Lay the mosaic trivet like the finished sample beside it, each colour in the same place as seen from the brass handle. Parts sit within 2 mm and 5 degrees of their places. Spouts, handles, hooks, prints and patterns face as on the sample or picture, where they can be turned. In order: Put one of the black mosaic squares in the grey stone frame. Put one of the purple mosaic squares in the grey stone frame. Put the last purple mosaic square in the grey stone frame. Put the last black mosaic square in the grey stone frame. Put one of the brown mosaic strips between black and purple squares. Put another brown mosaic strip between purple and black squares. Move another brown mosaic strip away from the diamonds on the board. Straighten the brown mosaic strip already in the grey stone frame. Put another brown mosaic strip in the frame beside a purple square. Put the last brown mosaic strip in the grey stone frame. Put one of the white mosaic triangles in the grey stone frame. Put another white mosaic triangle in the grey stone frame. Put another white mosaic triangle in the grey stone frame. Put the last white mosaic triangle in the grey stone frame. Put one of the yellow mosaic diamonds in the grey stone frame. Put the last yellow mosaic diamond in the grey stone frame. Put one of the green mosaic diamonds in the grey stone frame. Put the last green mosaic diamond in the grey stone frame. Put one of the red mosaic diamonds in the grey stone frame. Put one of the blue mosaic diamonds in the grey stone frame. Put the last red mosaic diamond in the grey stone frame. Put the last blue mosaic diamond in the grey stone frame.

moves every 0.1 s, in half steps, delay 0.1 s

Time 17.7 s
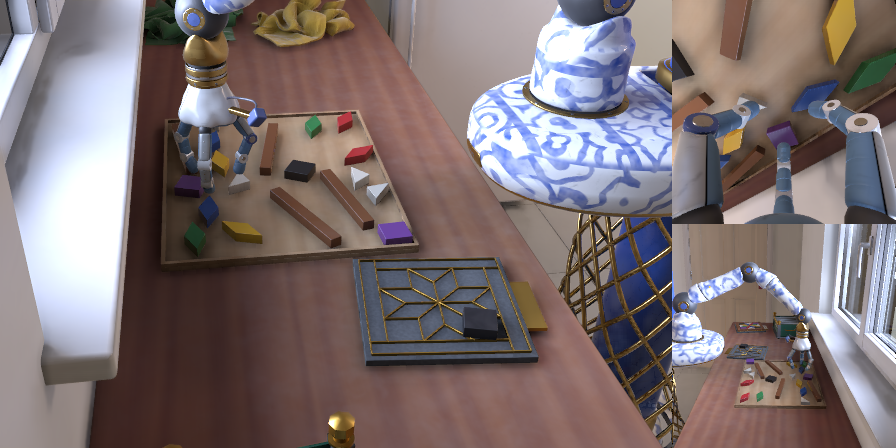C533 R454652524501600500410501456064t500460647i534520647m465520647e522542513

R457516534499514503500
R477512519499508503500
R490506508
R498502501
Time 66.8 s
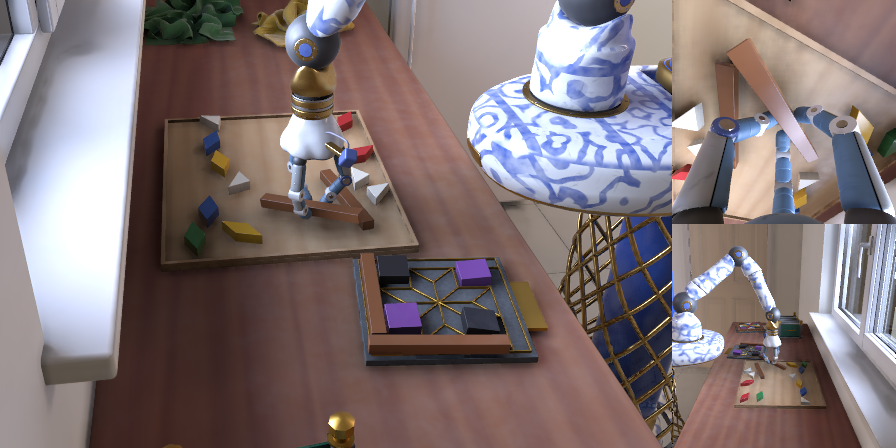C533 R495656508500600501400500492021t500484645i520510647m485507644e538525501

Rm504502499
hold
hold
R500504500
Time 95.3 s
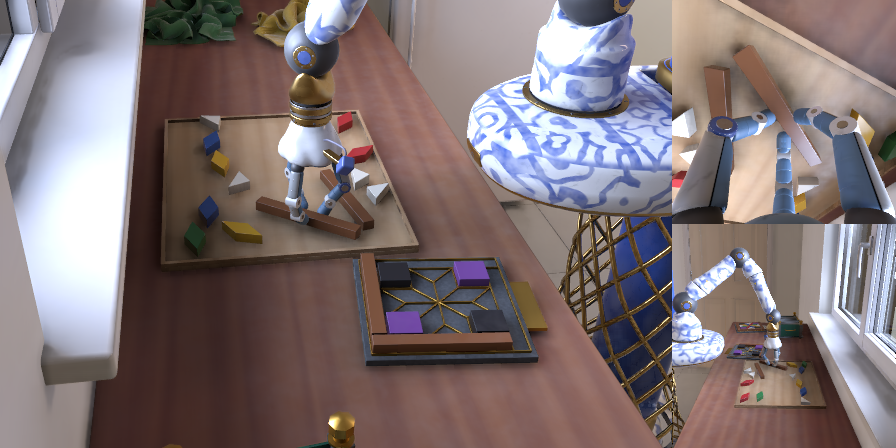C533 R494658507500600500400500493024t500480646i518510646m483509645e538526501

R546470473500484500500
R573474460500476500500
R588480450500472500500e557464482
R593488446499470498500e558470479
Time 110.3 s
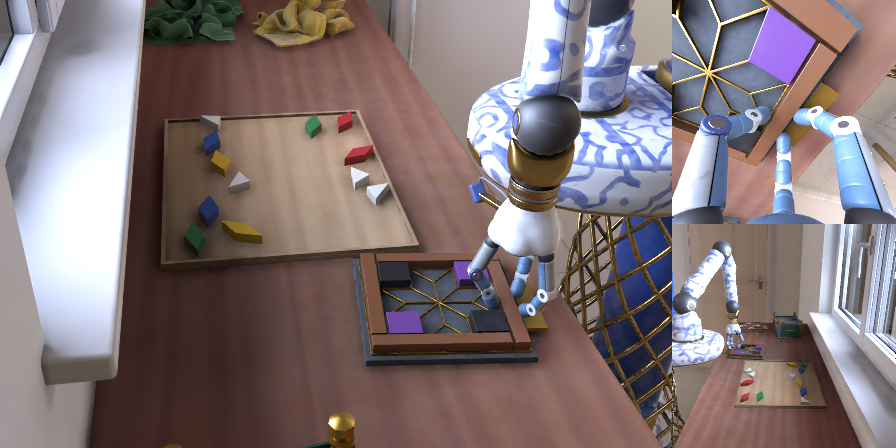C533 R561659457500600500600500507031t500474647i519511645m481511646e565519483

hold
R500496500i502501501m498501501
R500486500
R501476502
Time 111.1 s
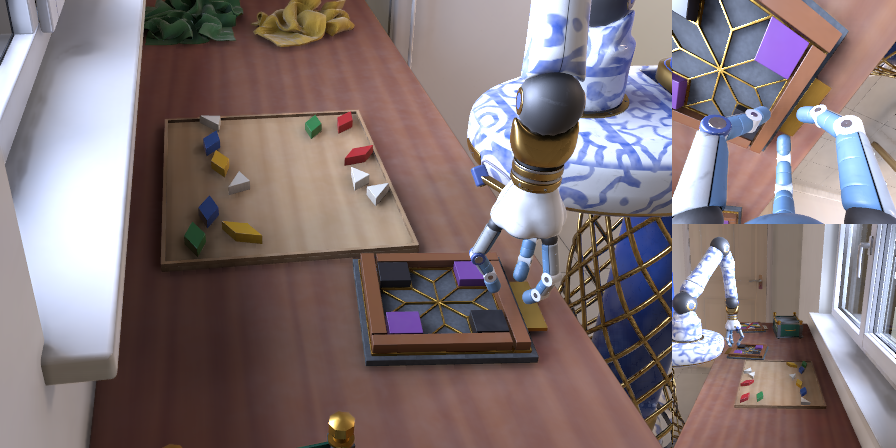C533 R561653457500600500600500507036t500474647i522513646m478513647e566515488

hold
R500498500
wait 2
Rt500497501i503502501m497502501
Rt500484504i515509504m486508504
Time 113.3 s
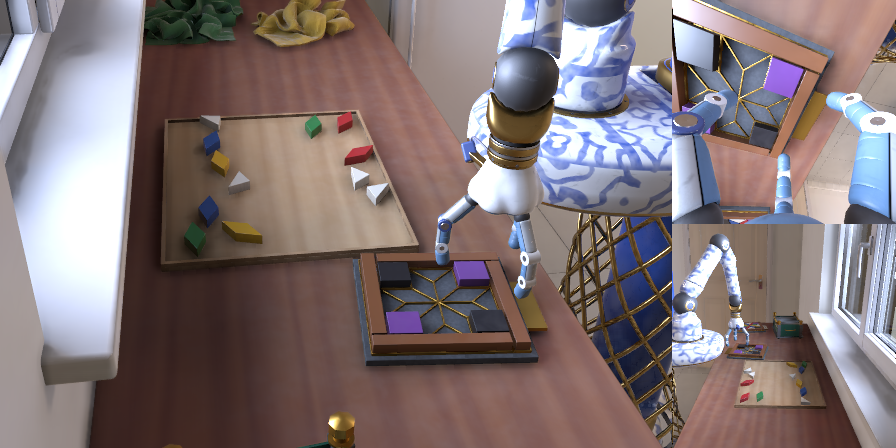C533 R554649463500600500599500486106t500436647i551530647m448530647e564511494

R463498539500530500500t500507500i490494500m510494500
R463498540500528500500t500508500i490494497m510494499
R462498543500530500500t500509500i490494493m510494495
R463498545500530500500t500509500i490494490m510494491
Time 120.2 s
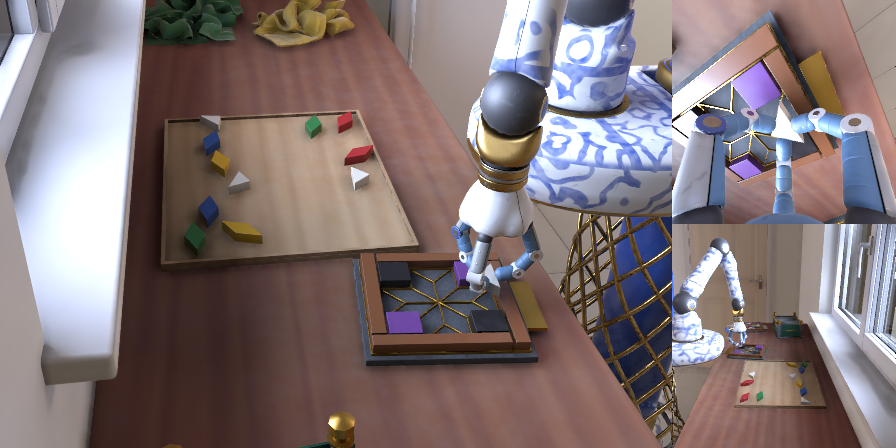C533 R553655459500600500555500416020t500481632i516508632m485509632e567516486

hold
hold
hold
hold
R498504501
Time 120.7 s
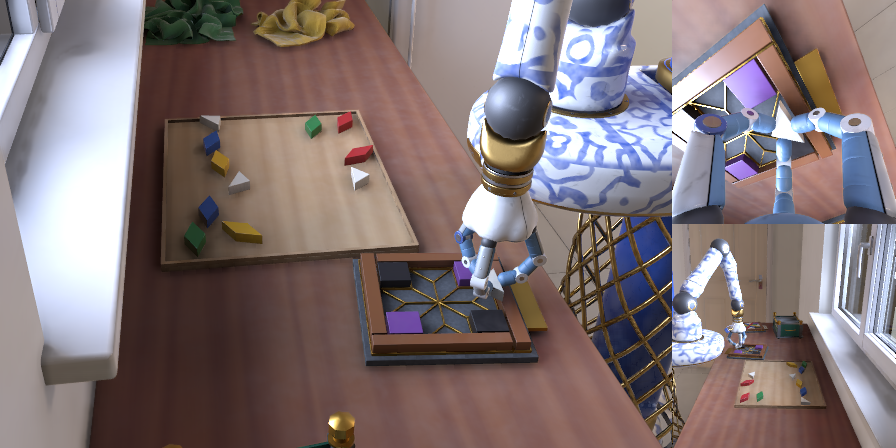C533 R553656459500600500555500416020t500481632i516508632m485509632e567517484

R498512501500502500500
R498516501
R498518501500502500500
R500514500
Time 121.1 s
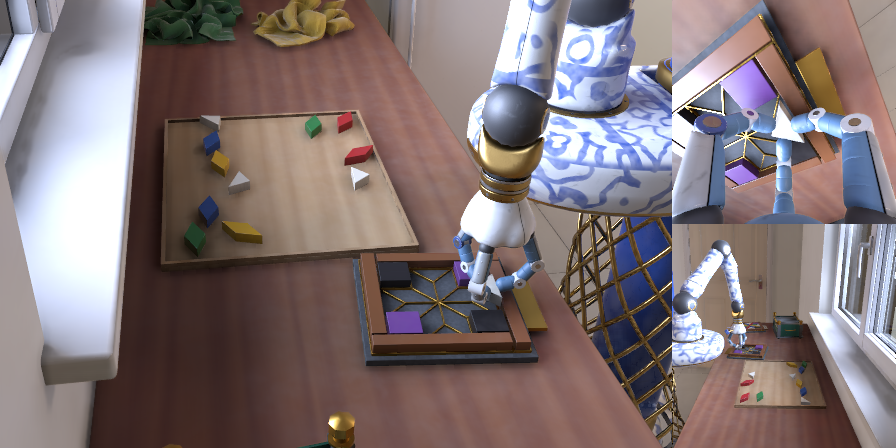C533 R553658459500600500554500416020t500481632i516508632m485509632e566518483

R500508500
hold
hold
Ri498499499m502499499
Rt500501500i499500500m501500500
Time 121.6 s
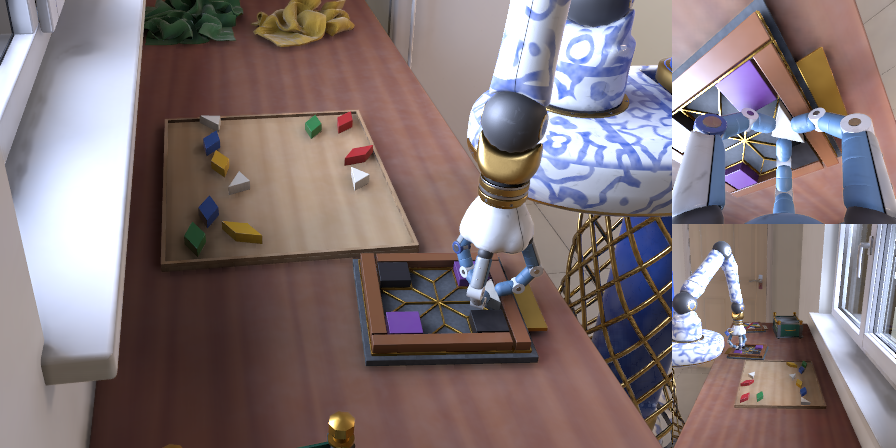C533 R553660459500600500554500416020t500481632i516508632m485509632e566520482

Rt500499500i501500500m499500500
Rt500498500i501501500m499501500
Rt500497500i502501500m498501500
Rt500497500i503502500m497502500
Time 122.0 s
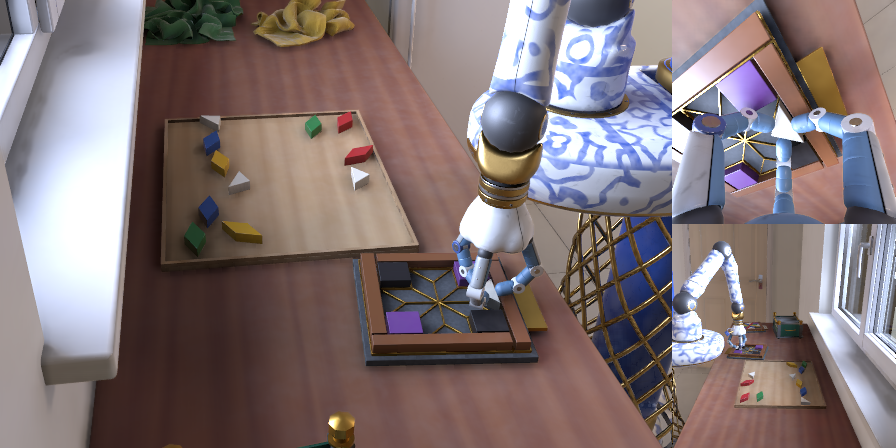C533 R553660459500600500554500416022t500480633i516509632m484509632e566520482

Rt500495500i506503500m495503500
Rt500495500i505503500m495503500
hold
Ri502502501m498501501
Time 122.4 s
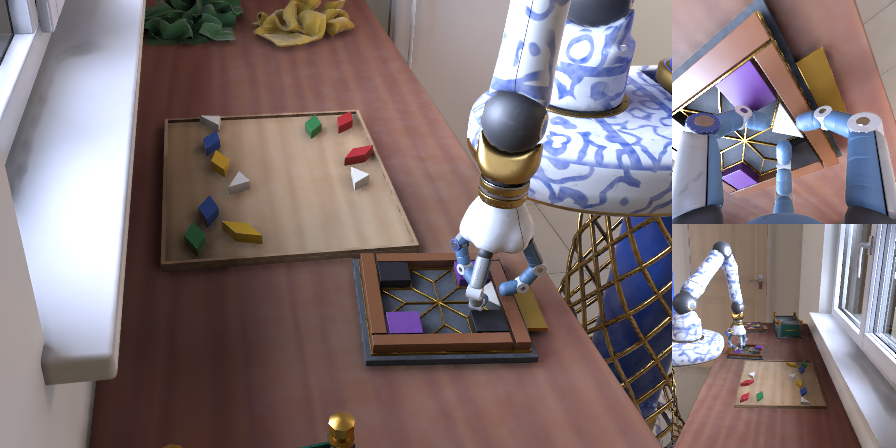C533 R553660459500600500554500416034t500474633i521511632m479512632e566520482

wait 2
Rm499500500
R499490503
R494480508i502502501
R476480530500502500500i501501500
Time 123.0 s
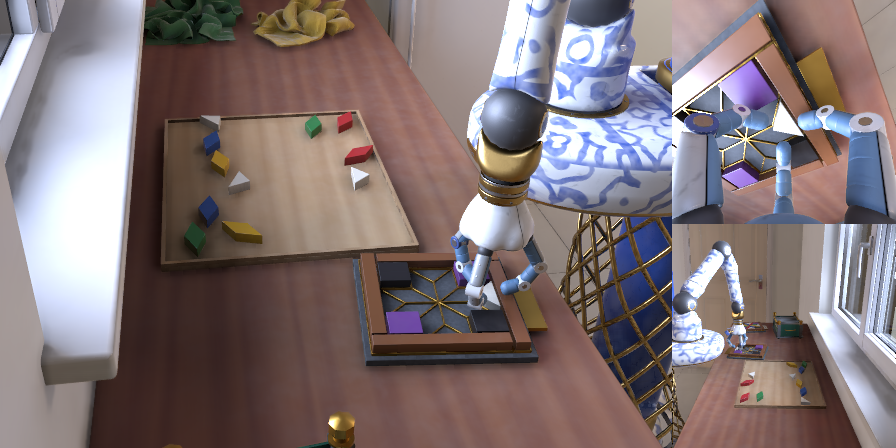C533 R553659459500600500554500416037t500473633i522513633m477513633e566519482

R457482551500504500500
R440486570500504500500
R431490582500504500500e457488551
R429494587502506499500
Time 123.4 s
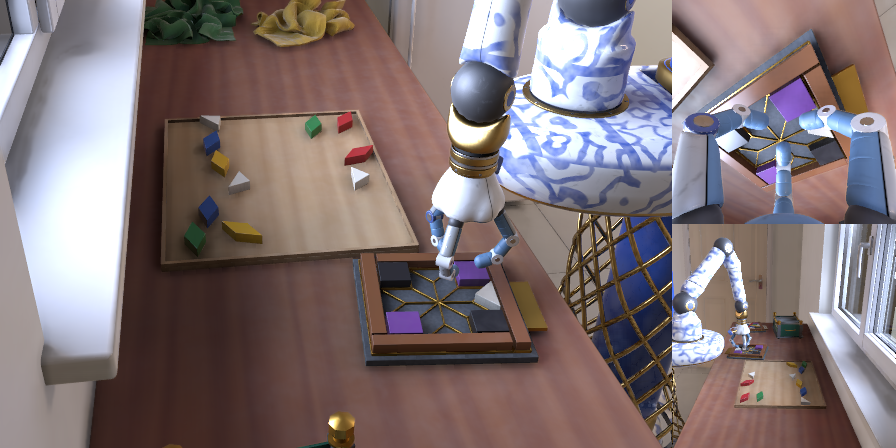C533 R545656468500600499552500415038t500473633i523514633m477513633e561516491

R427494587
R427494587501504502500
R428496589501506502500
R429496589500506500500
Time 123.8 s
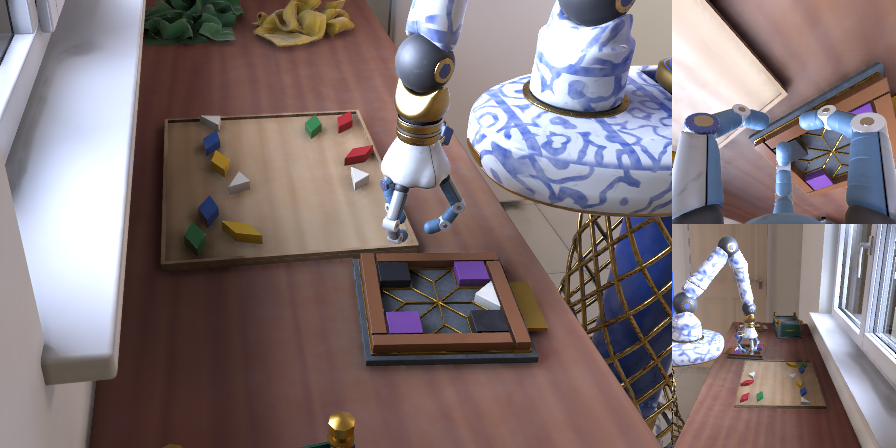C533 R528654489500600499549500413038t500473633i523514633m477513633e551514503

R429498587502506499500
R427498587503506501500
R429498587501506502500
R429498589501506502500
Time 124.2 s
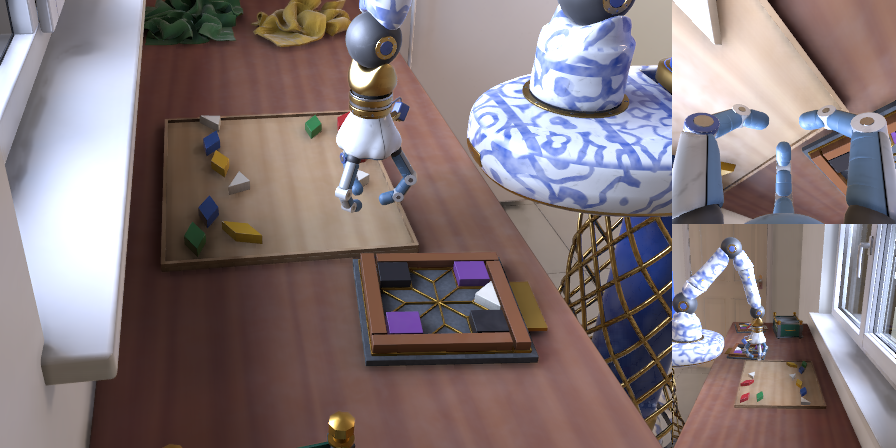C533 R513654507500600500545500411038t500473633i523514633m477513633e542515517

R429500589501506502500
R429500587
R429500587500506500500
R429500587500506500500
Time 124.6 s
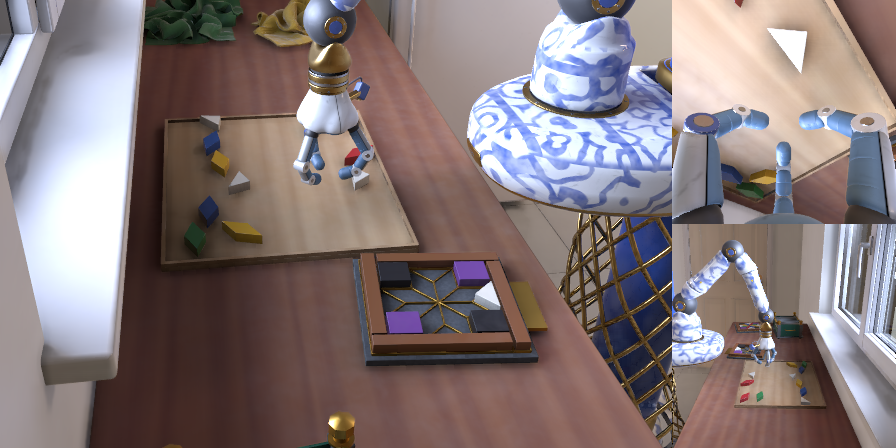C533 R498654525500600499542499409038t500473633i523514633m477513633e536518531

R429500587501506502500
R429502587503506501500e477530542
R429502589503506501500e475534538
R429504587501504502500e475538543
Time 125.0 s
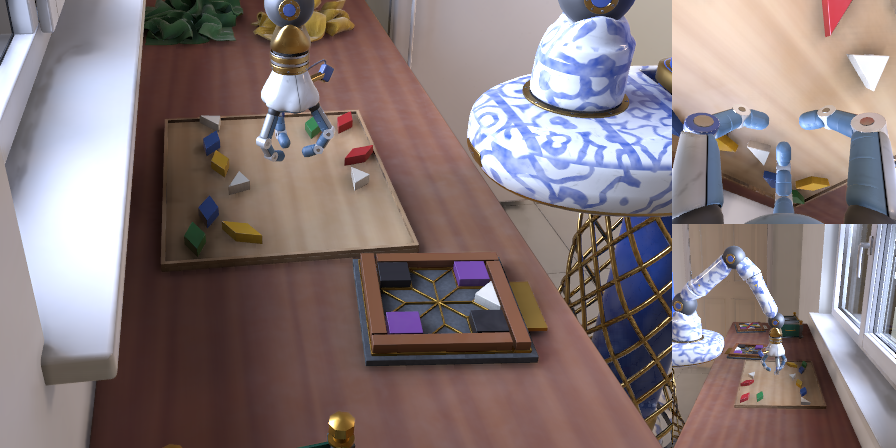C533 R483654544501600500538500407038t500473633i523514633m477513633e531524543

R429504588501506502500
R431504586501506502500
R431504586501506502500
R431506586
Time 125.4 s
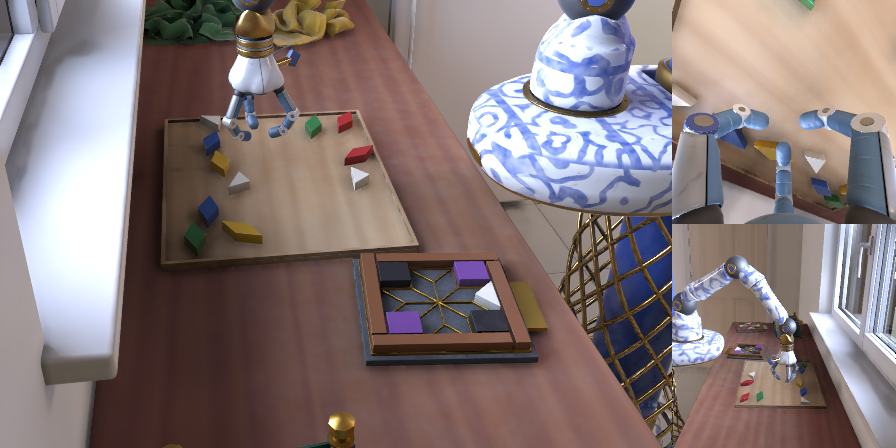C533 R468655562500600500534500406038t500473633i523514633m477513633e526533552

R431508586501506502500
R432510583500506500500
R436510578501506502500
R447512561
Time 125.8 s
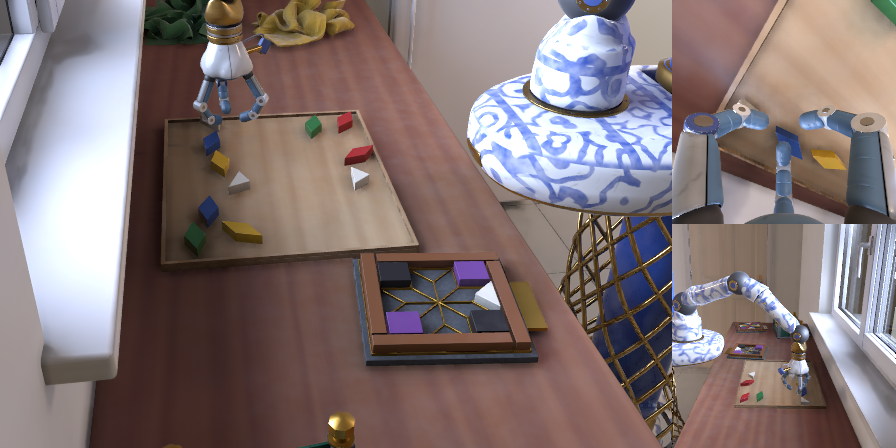C533 R454657580501600499530499405038t500473633i523514633m477513633e520548562

R461512546501502502500
R477510525
R491506510
hold
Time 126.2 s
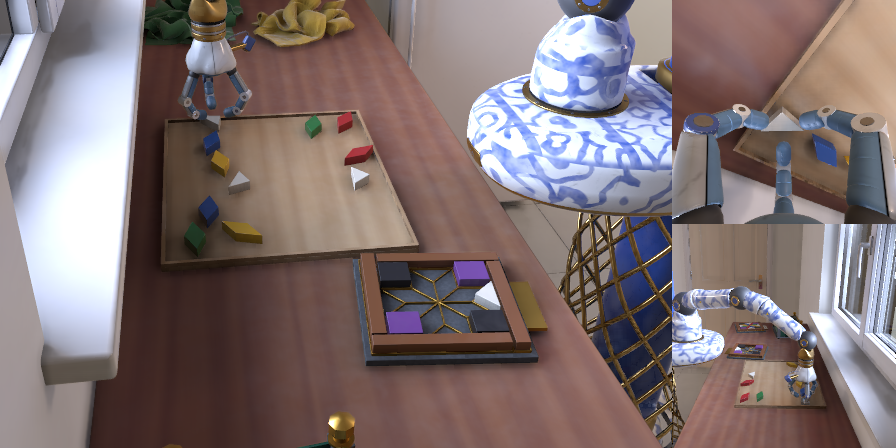C533 R447660588501600499529499404038t500473633i523514633m477513633e517563566

R500502500
hold
hold
R500508500t500503500i497498500m503499500
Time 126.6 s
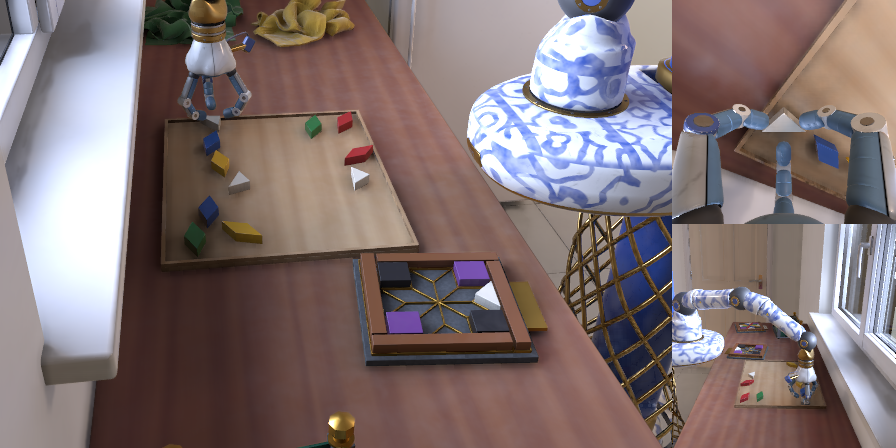C533 R447660588500600500529499404038t500473633i523514633m477513633e517563566

R499518498t500505500i496497500m505498500
R499518498t500505500i496497500
R500510500t500504500i495497500m504498500
Rt500503500i495498500m504497500
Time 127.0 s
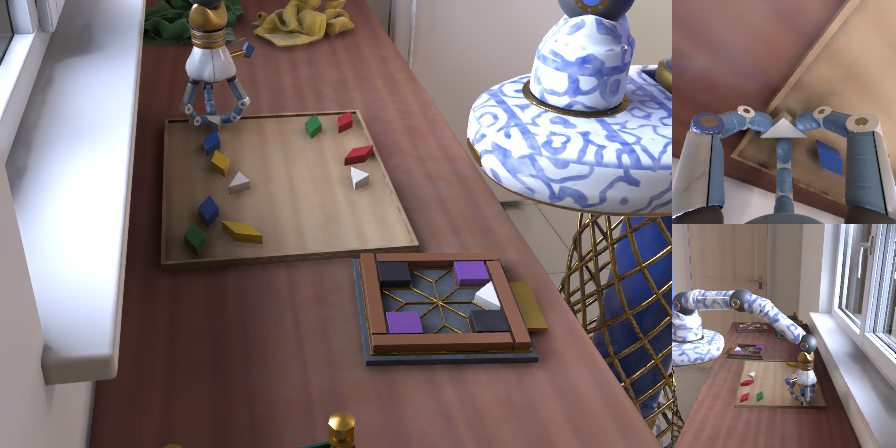C533 R447663588500600500529500404028t500478633i520511633m481511633e517565566

Rt500503500i495498500m504497500
Rt500503500i495497500m504497500
Rt500504500i499500500m501500500
Rt500500499i498499499m502499499
Rt500501498i496498497m505498497
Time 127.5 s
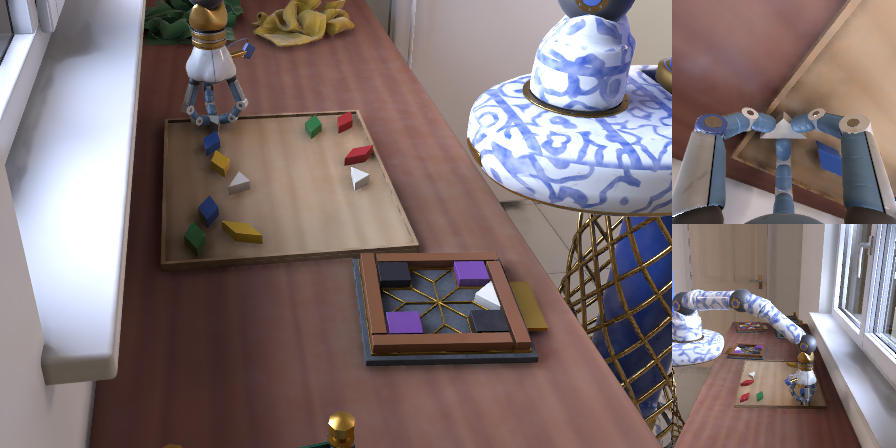C533 R447663588500600500529500404020t500482633i515509634m484509633e517565566

hold
Rm504498497
R500498500t500502499
R500488500
R501476497
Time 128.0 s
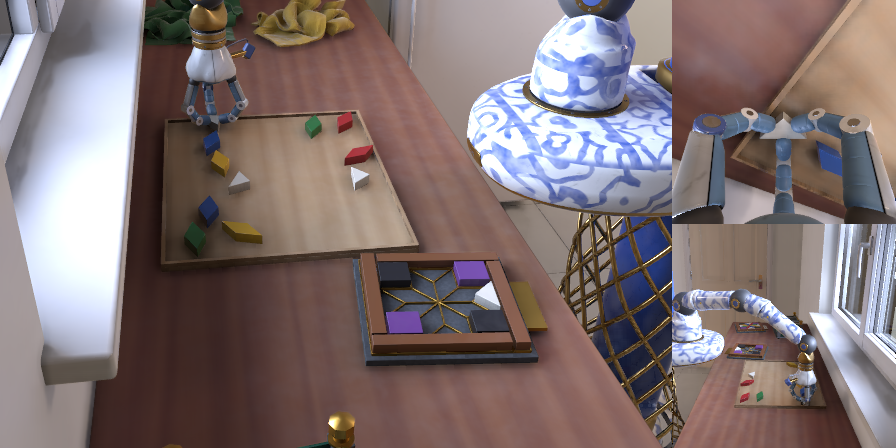C533 R447663588500600500529500404020t500481632i515508633m485508632e517565566

R507470489500498500500m503499499
R513472476500496500500
R530478451500492500500
R546482426500488500500
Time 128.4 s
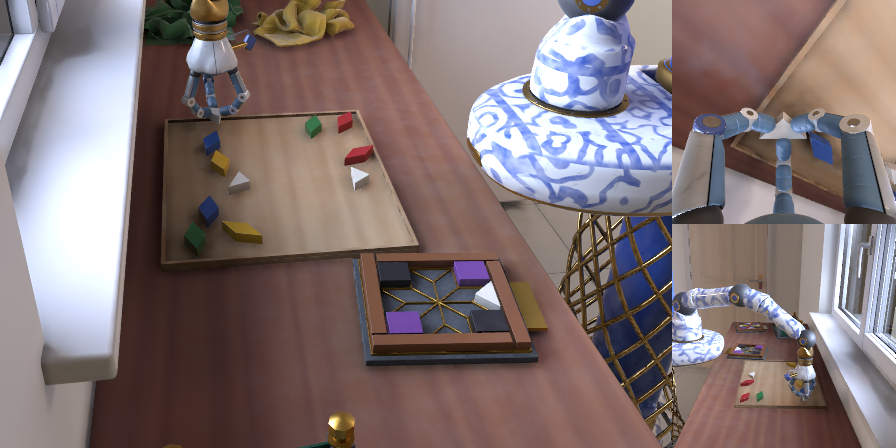C533 R448658586500600500530500405020t500481632i515509633m485508632e518559565

R555486410500486500500
R559488407500486500500m503498498
R559492407499484498500
R560492405499484498500
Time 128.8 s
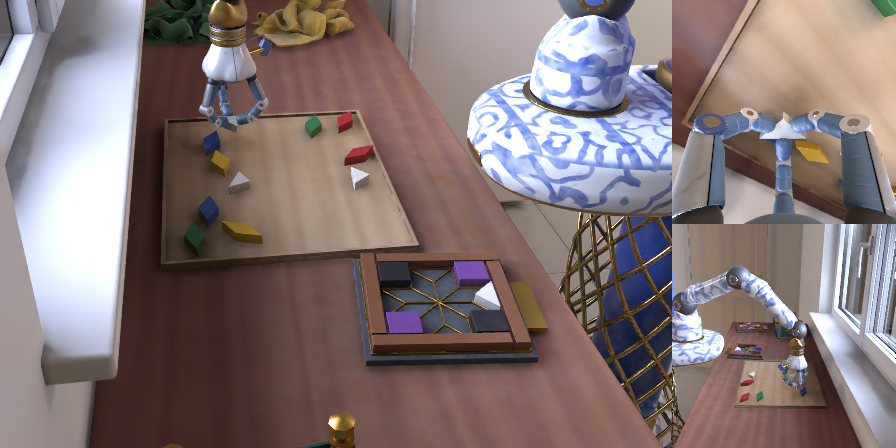C533 R459655569499600500539500408020t500481632i515509633m485508633e522541558

R561494402499484498500e517452447
R560496405499486498500
R560496405499486498500
R560496405499484498500
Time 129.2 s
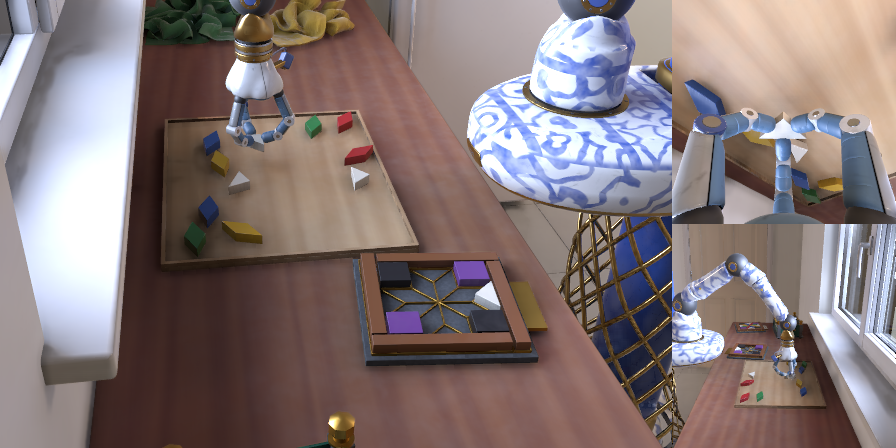C533 R471654549499600500549500413020t500481632i515508633m485508632e527530547

R560496405499484498500
R560496405499484498500
R560498405499486498500
R560498405500486500500
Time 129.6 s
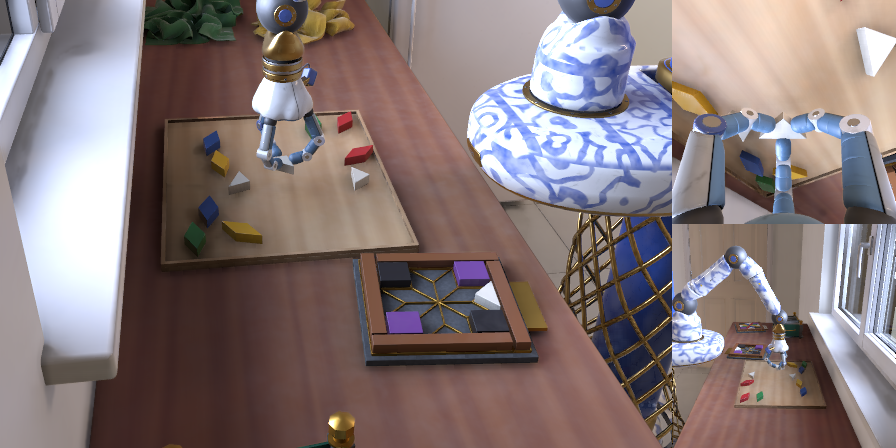C533 R484653529500600500559500419020t500481632i515508633m485508632e531523537

R558498405500484500500
R560498405499484498500
R560498405499484498500
R560500405499486498500
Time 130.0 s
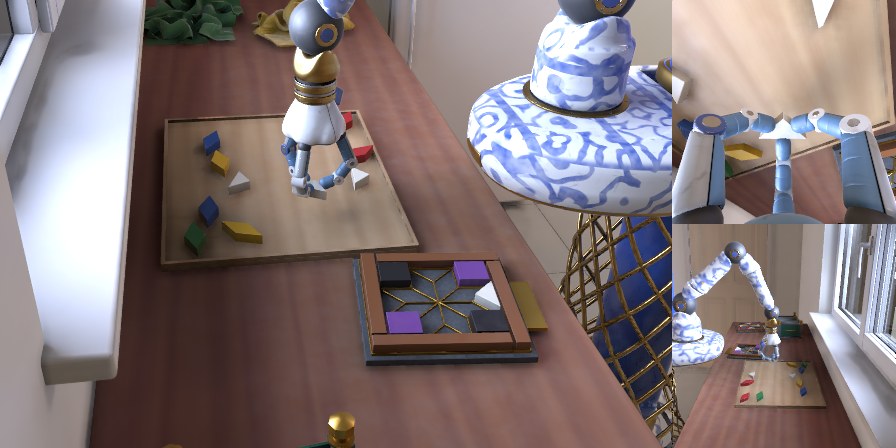C533 R497652509500600500567500426020t500481632i515508633m485508632e535519525

R560500405500486500500e526494436
R560500405500484500500e528496435
R560500405500484500500e529498439
R560502405499486498500e529502443
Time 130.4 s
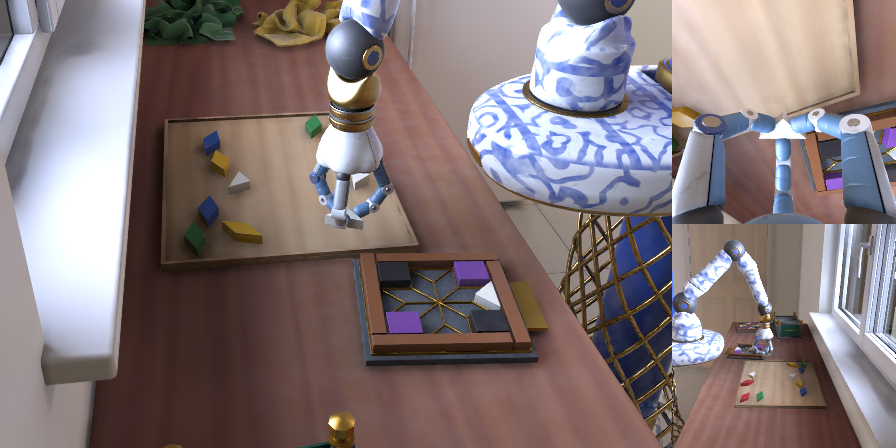C533 R509652489500600501575501434020t500481632i515508633m485508632e541518511

R562502404497486499500e529504443
R562502404497484499500
R562504404500484500500
R560506407500484500500
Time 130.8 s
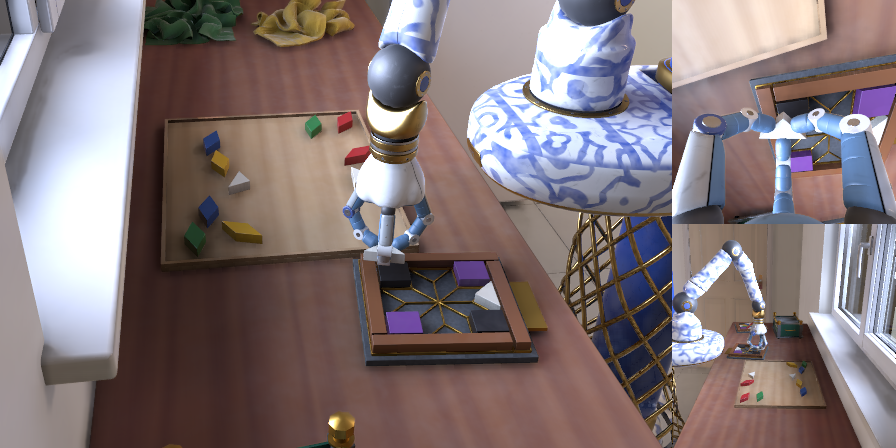C533 R522653468500600500582500443020t500481632i515508633m485508632e547519499

R558506407498486501500
R555508415497486499500
R546510431499488498500
R531510449500492500500
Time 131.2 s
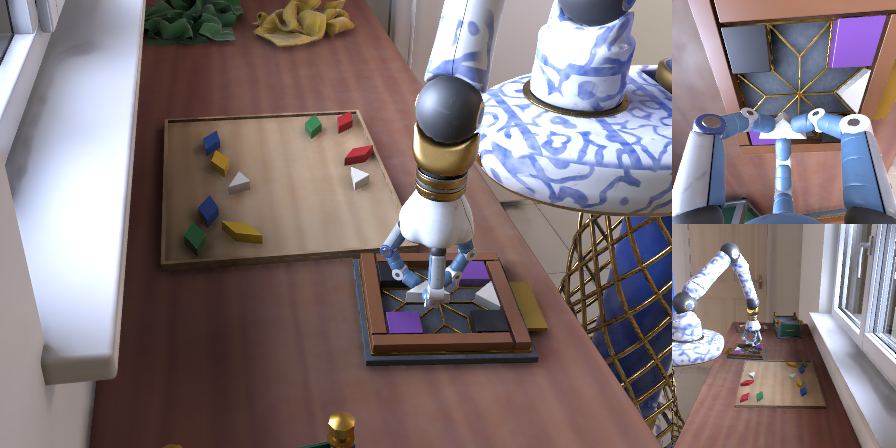C533 R534654449500600500588500452020t500481632i515508633m485508632e553522488

R517508471
R507504489498498501500
R502502499
hold
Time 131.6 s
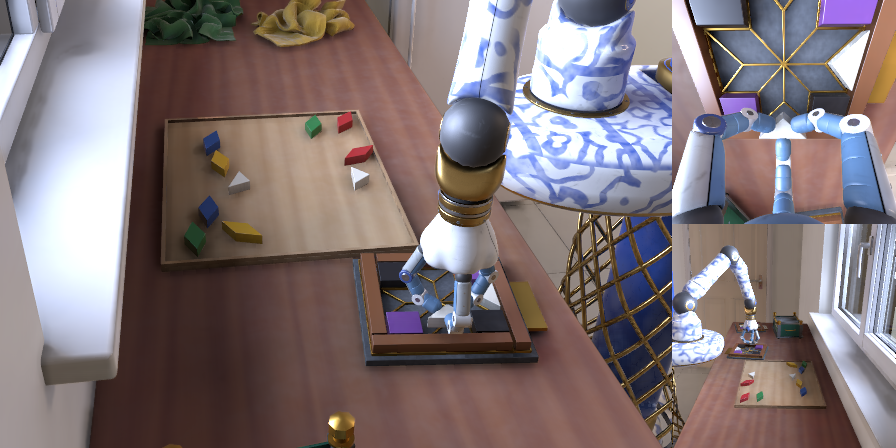C533 R539656442500600500589500455020t500481632i515508633m485508632e556525483

hold
R500506500
R501512502500498500500i495498497
R503516501
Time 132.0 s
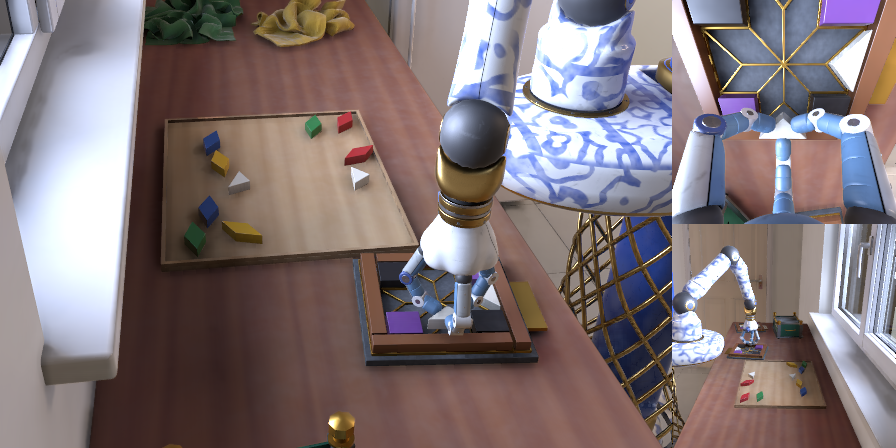C533 R539657442500600500590500456020t500481632i515508633m485508632e555525483

R500516500500498500500
R500512500
R500508500
hold
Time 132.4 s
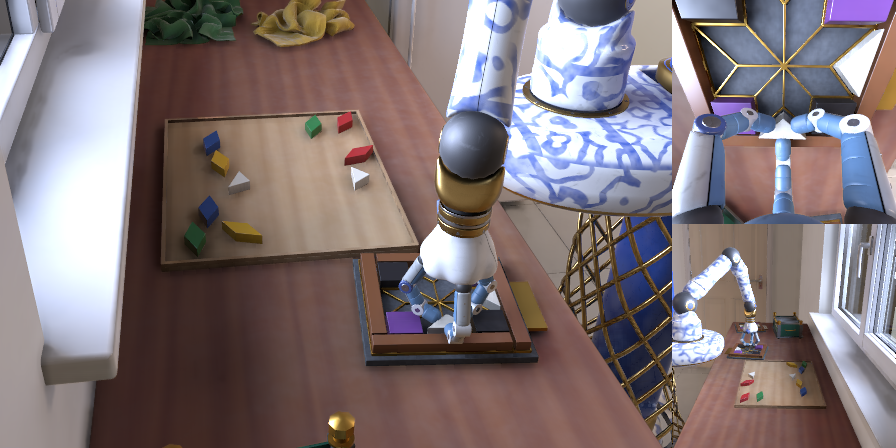C533 R539660442500600500590500457020t500481632i515509633m485508632e554527481

hold
hold
Rt500501499i498499498m502499499
Rt500499500i499500500m501500500
Ri501501500m499500500
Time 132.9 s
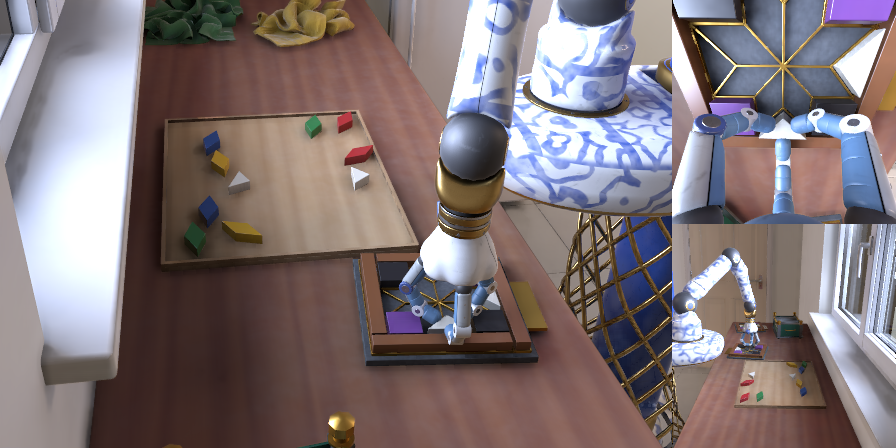C533 R539660442500600500590500457020t500481632i515508633m485508632e554527481

Rt500498500i502501500m498501500
Rt500498500i502502500m497502500
Rt500497500i503502500m497502500
Rt500495500i506504500m493505500
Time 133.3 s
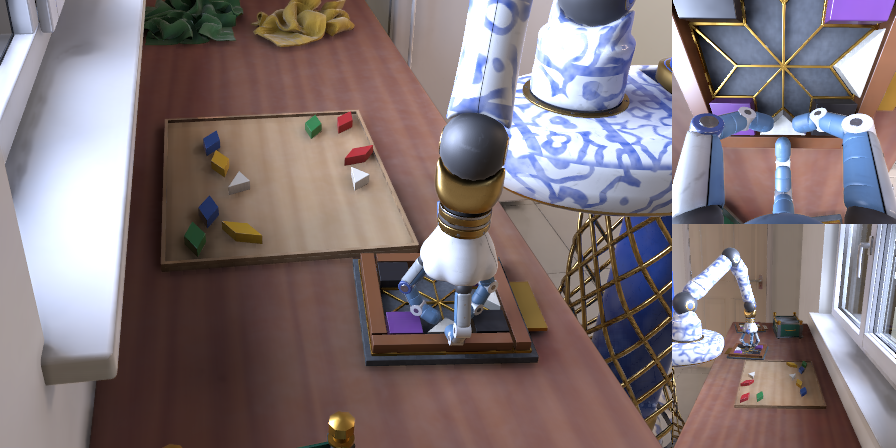C533 R539660442500600500590500457025t500478633i517510633m483509632e554527481

hold
Rm496503501
hold
hold
hold
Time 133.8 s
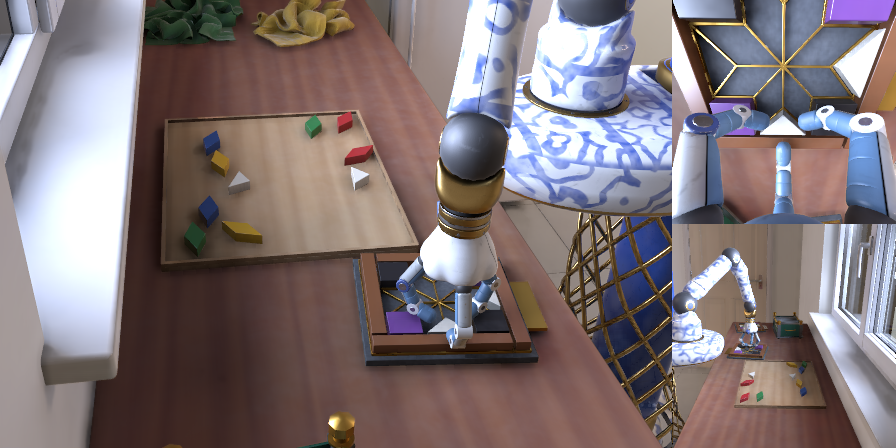C533 R539660442500600500590500457036t500474633i522513633m478513632e554527481

R498494501
R497484503500502500500m499501501
R490478514500508500500m500501500
R476480530500518500500
R463484545500526500500
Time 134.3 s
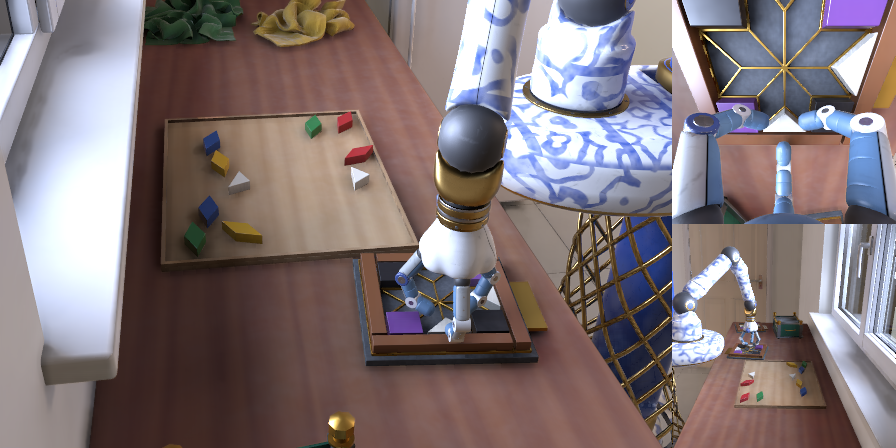C533 R538658443500600500589500455037t500474633i522513633m477513633e555525483

R452486557500534500500
R448488563499538498500
R447492565499538498500
R445494566500538500500
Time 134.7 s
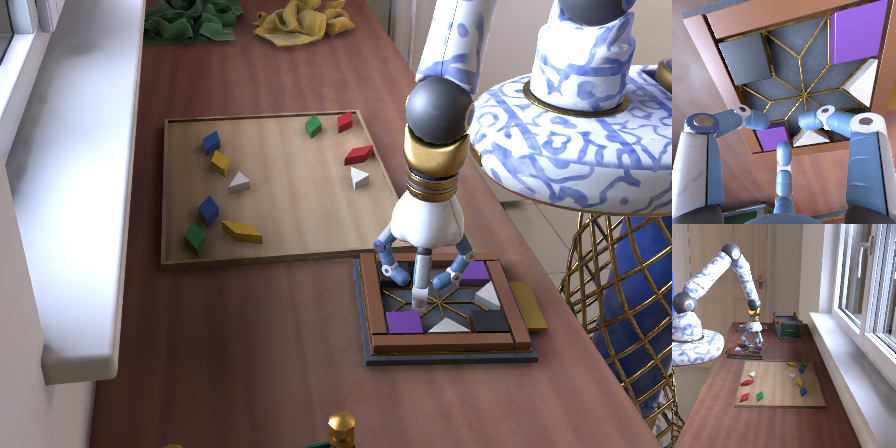C533 R529655454500600500576500435037t500474633i522513633m477514633e551522490

R447496565502538499500e486494526
R449496565502538499500e484496527
R446496564500538500500e481498530
R445498566500538500500e477498531
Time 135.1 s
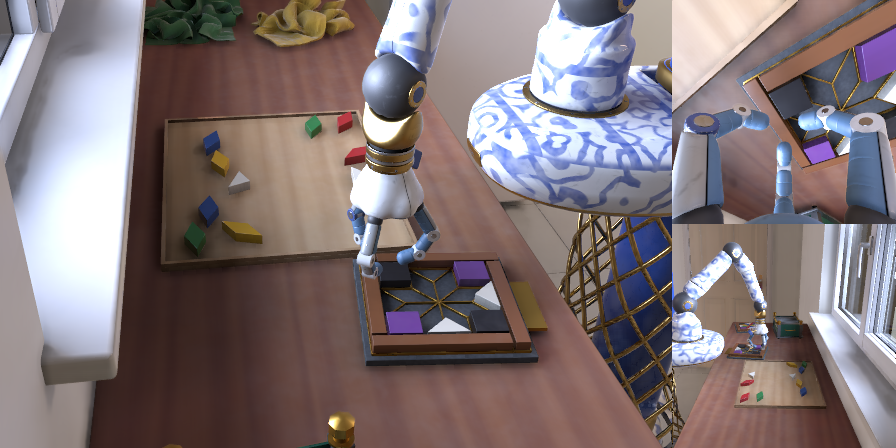C533 R518654468500600500556500417037t500474633i522513633m477514633e547520497

R445498566500538500500e476502530
R446500564501538502500e476502530
R447500565501538502500e477504531
R449500565500538500500e478506529
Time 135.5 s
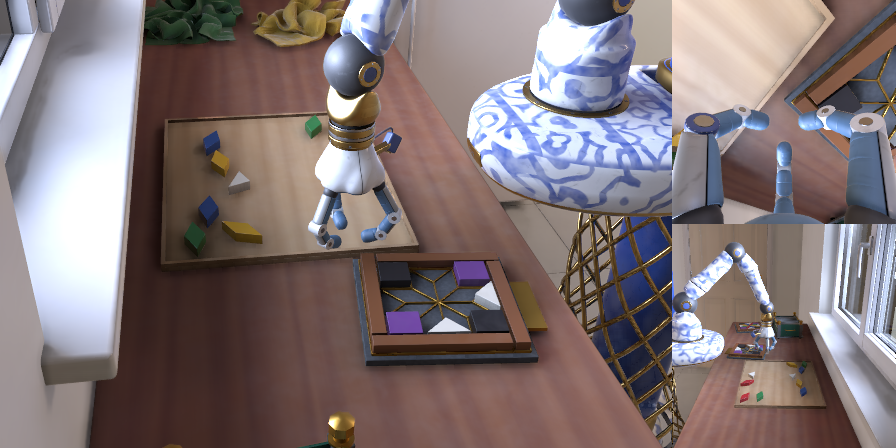C533 R506654482500600500530500405037t500474633i522513633m477514633e542520504

R449500565500538500500e478510527
R447502565502538499500
R447502565502538499500
R447502565500538500500
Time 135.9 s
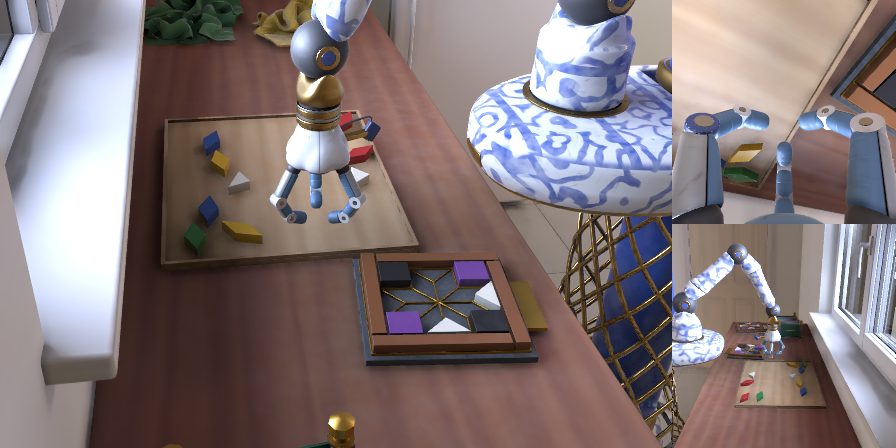C533 R495654495500600500503500400037t500474633i522513633m477514633e537522510

R446502564500538500500
R447504565500538500500
R446506564501538502500
R447506565501538502500
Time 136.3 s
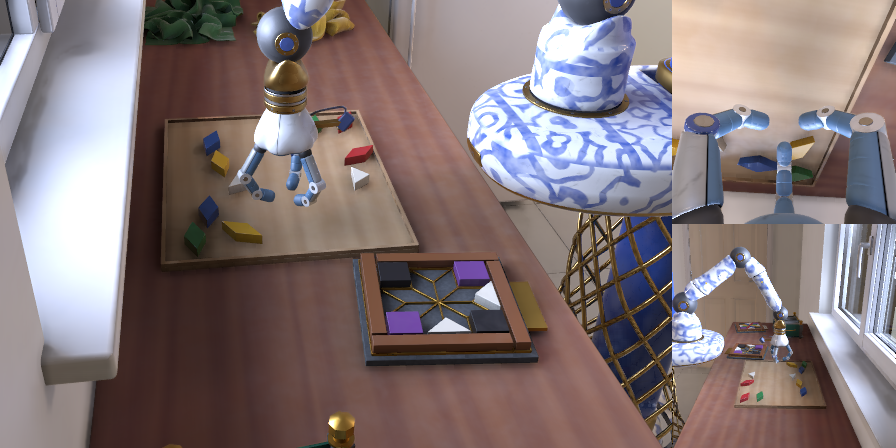C533 R484654509501600500475500403037t500474633i522513633m477514633e531526516

R447506565501538502500
R448508563500538500500
R451512560500536500500
R455512554501532502500
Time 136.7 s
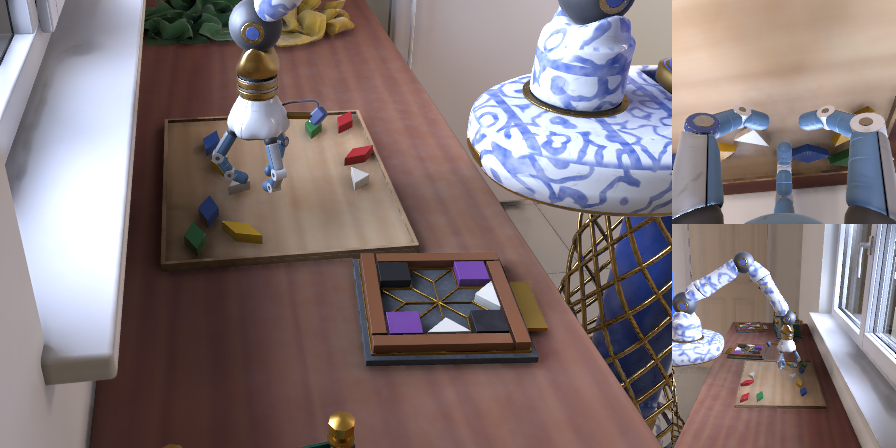C533 R473656523501600500449500414037t500474633i522513633m477514633e526531521

R465514544501526502500
R478512527500516500500
R489508512
R497504503501502502500
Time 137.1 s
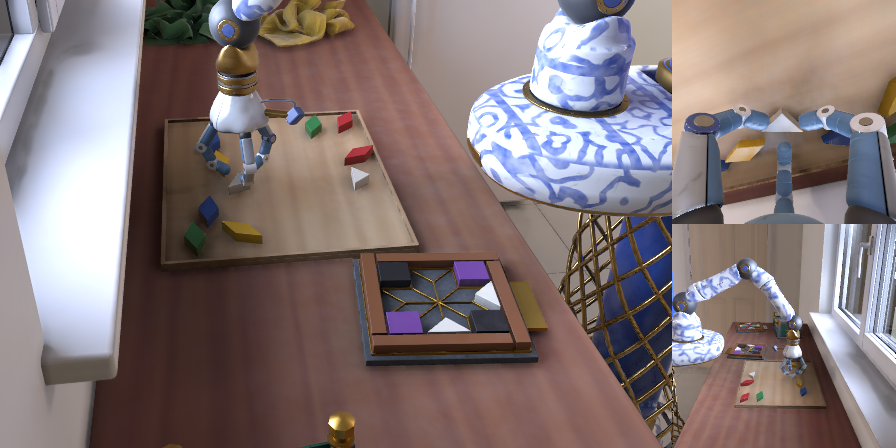C533 R466659532501600500434501425037t500474633i522513633m477514633e521537525

hold
hold
hold
R500508500t500505500i496497500m504497500
